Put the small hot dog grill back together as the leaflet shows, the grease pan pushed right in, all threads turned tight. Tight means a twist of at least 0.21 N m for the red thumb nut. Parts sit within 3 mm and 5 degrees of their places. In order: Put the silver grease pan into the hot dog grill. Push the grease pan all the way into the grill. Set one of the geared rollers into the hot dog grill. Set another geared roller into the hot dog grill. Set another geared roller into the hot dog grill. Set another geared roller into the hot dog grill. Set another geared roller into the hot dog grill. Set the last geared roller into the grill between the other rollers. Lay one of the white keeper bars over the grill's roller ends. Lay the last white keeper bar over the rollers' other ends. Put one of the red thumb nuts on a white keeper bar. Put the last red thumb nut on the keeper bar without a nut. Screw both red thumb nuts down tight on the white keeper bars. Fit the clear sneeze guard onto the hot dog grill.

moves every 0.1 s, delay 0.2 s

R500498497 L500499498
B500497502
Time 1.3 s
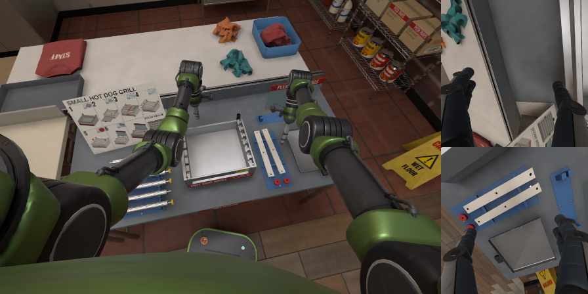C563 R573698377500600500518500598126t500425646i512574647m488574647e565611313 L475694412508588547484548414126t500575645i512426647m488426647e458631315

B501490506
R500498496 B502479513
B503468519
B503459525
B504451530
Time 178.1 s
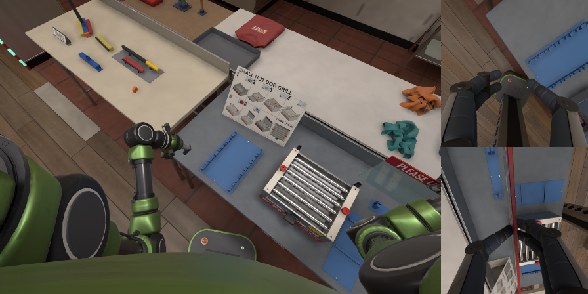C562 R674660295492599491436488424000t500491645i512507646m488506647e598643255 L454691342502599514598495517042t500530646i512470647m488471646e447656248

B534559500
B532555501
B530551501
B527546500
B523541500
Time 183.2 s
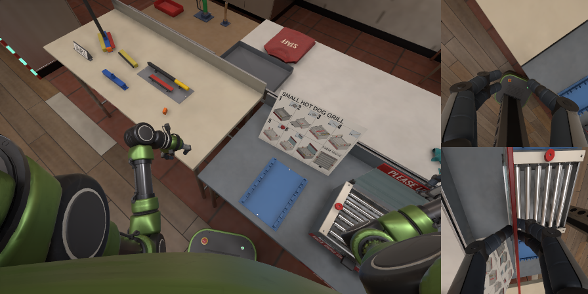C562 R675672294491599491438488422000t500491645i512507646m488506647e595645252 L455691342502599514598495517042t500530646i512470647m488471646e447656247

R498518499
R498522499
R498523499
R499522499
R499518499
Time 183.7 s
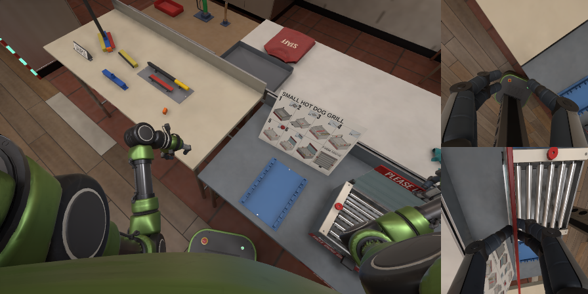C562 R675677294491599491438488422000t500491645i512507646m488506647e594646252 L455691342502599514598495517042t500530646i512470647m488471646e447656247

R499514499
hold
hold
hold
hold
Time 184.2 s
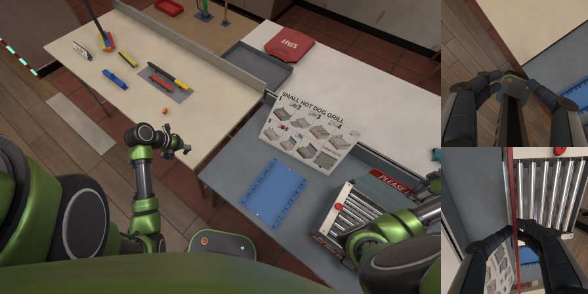C562 R675685294491599491438488422000t500491645i512507646m488506647e592647251 L455691342502599514598495517042t500530646i512470647m488471646e447656247

R498500499t500510496i500491496m500490496
R498499499t500499500i500499500m500499500
R498497499t500499500i500501500m500501500
R498495499t500498500i500503500m500503500
R499491499t500497500i500504500m500504500
R499485499t500492500i500508500m500511499
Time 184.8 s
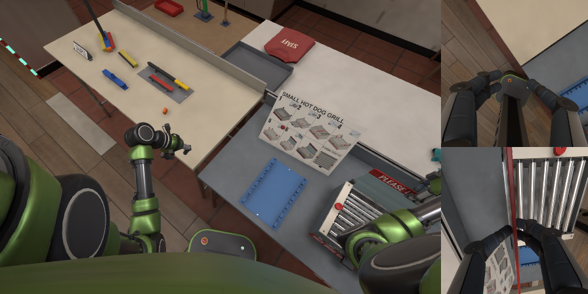C562 R675684294491599491438488422003t500488645i512509646m488508648e592647251 L455691342502599514598495517042t500530646i512470647m488471646e447656247

R499475499t500484500i500516500m500517499
R499466496t500480500i500521500m500521499
R497463484500500501500t500486500i500516500m500516500
R495465468500501501500
R491475449500501502500
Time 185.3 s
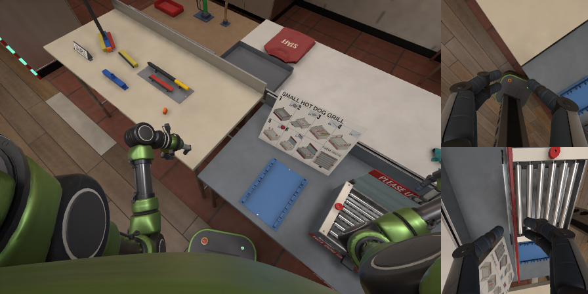C562 R675677293491599491438488422040t500470646i512527647m488527647e593646251 L455691342502599514598495517042t500530646i512470647m488471646e447656247

R488485435
R486493427
R483497424
R479497425
R474497427
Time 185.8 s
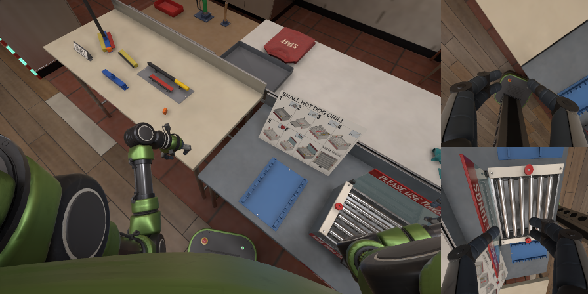C562 R672669273490599492438487423050t500466646i512533646m488533647e591648245 L455691342503599514598495517042t500530646i512470647m488471646e447656247

R470495432
R469494437500500499500
R473493447500499499500
R479493459
R486494474
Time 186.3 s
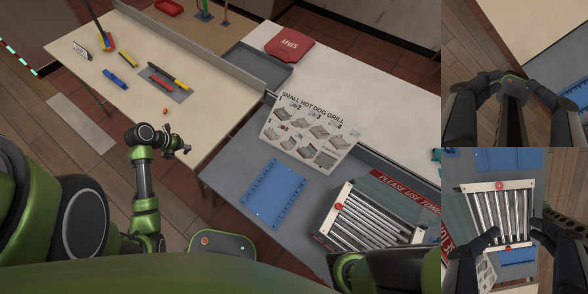C562 R662668247490599492438488423050t500466646i512533646m488533647e582652236 L455691342503599514598495517042t500530646i512470647m488471646e447656248

hold
R497498494499500500500
R499499498
hold
hold
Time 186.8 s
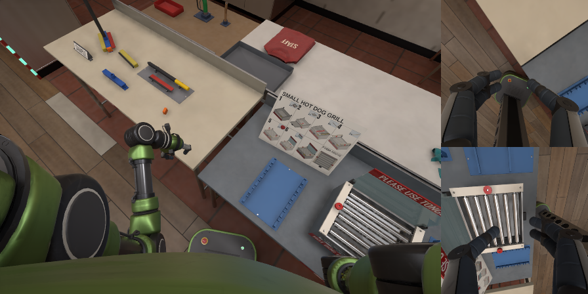C562 R658667239491599492438488422050t500466646i512533646m488533647e578653234 L455691342503599514598495517042t500530646i512470647m488471646e447656248

hold
hold
hold
R499500499
hold
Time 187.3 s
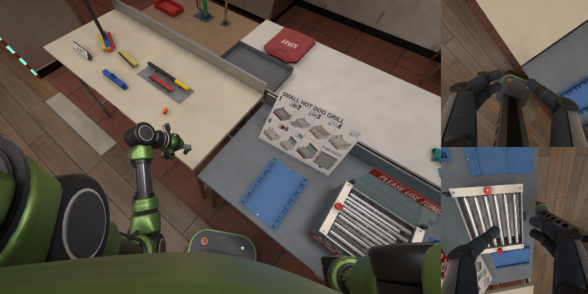C562 R658667239491599491438488422050t500466646i512533646m488533647e578653234 L455691342503599514598495517042t500530646i512470647m488471646e447656248

hold
hold
hold
hold
hold
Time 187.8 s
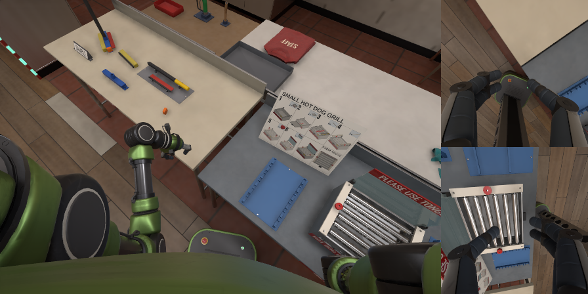C562 R658667239491599491438488422050t500466646i512533646m488533647e578653234 L455691342503599514598495517042t500530646i512470647m488471646e447656248

done
